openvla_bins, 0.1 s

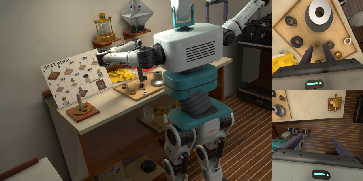R 526 -452 1749, 13 89 44, 91 -29 31, 128. L 34 -80 1857, 13 89 43, 14 41 -90, 45. Base. Camera 1648, -13 -89 -44

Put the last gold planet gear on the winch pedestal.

128 128 128 128 128 128 255 128 129 128 128 128 128 89 128 128 128
